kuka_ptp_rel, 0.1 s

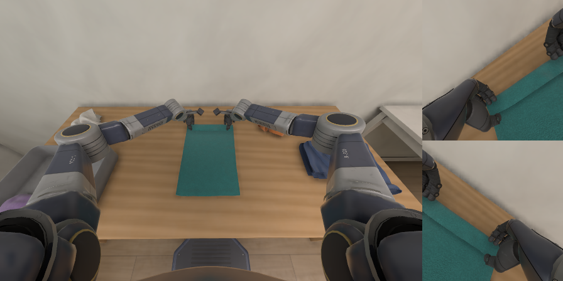R joints 20 80 -105 59 61 -42 55, 673 -91 848, -1 9 -100, 100 5 0, 27, tips 15 26 125, 21 68 125, 4 68 125, -13 69 122, -28 71 109. L joints 24 75 -97 59 57 -45 48, 674 111 847, -1 -9 -100, -100 5 0, 27, tips 14 -26 125, 21 -68 126, 4 -68 125, -13 -68 121, -28 -70 109. Torso joints 572. Base. Head 0 52. Camera 112 0 1427, 62 0 -79, 0 -100 0

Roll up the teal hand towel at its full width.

R: PTP_REL {A1 -2.53, A2 -0.85, A3 1.27, A4 -5.87, A5 3.56, A6 0.68, A7 -5.29}
R: GRIP(26.4)
R: SET_thumb({thumb_x -0.2, thumb_y 2.1, thumb_z 0.0})
R: SET_ring({ring_x 0.0, ring_y -2.1, ring_z 0.0})
R: SET_little({little_x 0.0, little_y -2.2, little_z 0.0})
L: PTP_REL {A1 -2.93, A2 -0.39, A3 1.68, A4 -6.10, A5 3.12, A6 0.70, A7 -4.96}
L: GRIP(25.8)
L: SET_thumb({thumb_x 0.9, thumb_y -1.1, thumb_z 0.0})
L: SET_index({index_x 0.0, index_y 2.1, index_z 0.0})
L: SET_middle({middle_x 0.0, middle_y 2.1, middle_z 0.0})
L: SET_ring({ring_x 0.0, ring_y 1.1, ring_z 0.0})
L: SET_little({little_x 0.0, little_y 1.1, little_z 0.0})
